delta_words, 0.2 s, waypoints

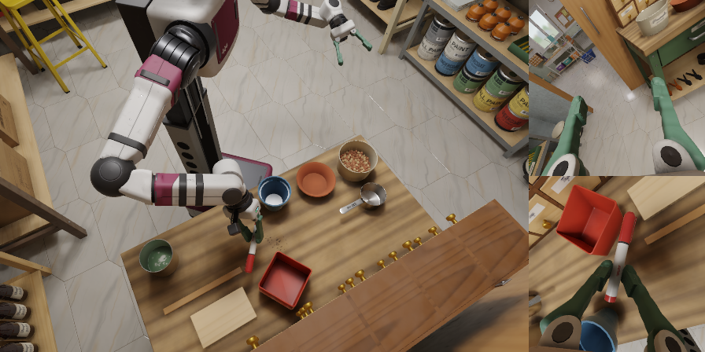R -35 837 256, 27 86 -43, -89 39 22, 15. L 332 838 953, 41 31 -86, -90 31 -32, 100. Camera 1831, -1 88 47, 100 1 0

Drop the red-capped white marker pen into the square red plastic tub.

R right 20 up 19 near 15 tipaway 5 cw 12 tipright 8 close 15 L right 0
